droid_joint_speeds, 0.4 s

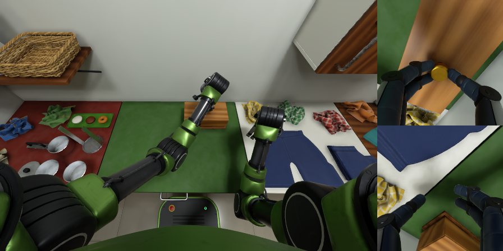R joints 12 3 132 -16 -93 -159, 472 -337 932, 7 0 -100, -76 64 -5, 45, tips 0 -32 146, 12 30 147, -12 31 147. L joints -35 39 75 -31 -90 -129, 633 -102 930, -1 -3 -100, 93 37 -2, 19, tips 0 19 144, 12 -17 146, -12 -17 146. Torso joints 573. Base. Head 0 57. Camera 104 -2 1565, 54 0 -84, 0 -100 0

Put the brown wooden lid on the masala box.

[0.00, 0.00, 0.00, 0.00, 0.00, 0.00, 0.64, 0.000, 0.000, 0.000, 0.000, 0.000, 0.000, 0.000, 0.000, 0.000, 0.00, -0.01, -0.03, 0.00, 0.04, 0.02, 0.97, 0.000, 0.000, 0.000, 0.000, 0.000, 0.000, 0.000, 0.000, 0.000, 0.000, 0.000, 0.000, 0.000, 0.00, 0.00]
